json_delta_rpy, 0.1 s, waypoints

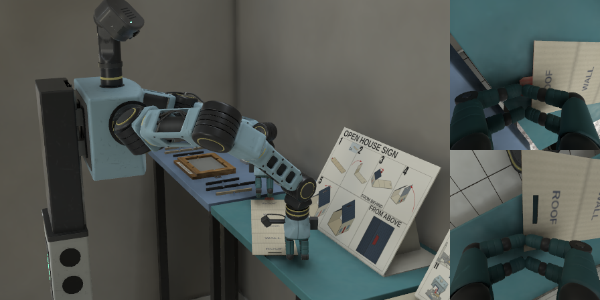R 445 -373 4, 7 17 -98, 36 91 18, 0, tips 19 -5 110, 19 7 108, -19 6 108, -19 -6 108. L 525 29 4, -7 -17 -98, -36 -91 19, 0, tips 19 3 108, 19 -11 110, -19 -7 108, -19 7 108. Base. Camera -225 -1735 764, 32 90 -29, 94 -33 -1

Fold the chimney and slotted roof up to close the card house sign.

{"right": {"position": {"x": 1.3, "y": 3.7, "z": 12.6}, "rotation": {"roll": 0.2, "pitch": 0.3, "yaw": 0.3}, "thumb": {"thumb_x": 0.0, "thumb_y": 2.5, "thumb_z": -1.5}, "index": {"index_x": 0.0, "index_y": -1.1, "index_z": -1.5}, "middle": {"middle_x": 0.0, "middle_y": -0.4, "middle_z": -0.8}, "ring": {"ring_x": 0.0, "ring_y": 0.8, "ring_z": -1.1}}, "left": {"position": {"x": -1.4, "y": -4.0, "z": 11.4}, "rotation": {"roll": -0.3, "pitch": -0.2, "yaw": 0.0}, "thumb": {"thumb_x": 0.0, "thumb_y": 0.0, "thumb_z": 0.4}, "index": {"index_x": 0.0, "index_y": 4.5, "index_z": -2.5}, "middle": {"middle_x": 0.0, "middle_y": 0.0, "middle_z": -0.3}, "ring": {"ring_x": 0.0, "ring_y": 0.0, "ring_z": -0.4}}, "base": {"forward": 0.1, "left": 0.1, "turn_left": 0.0}}
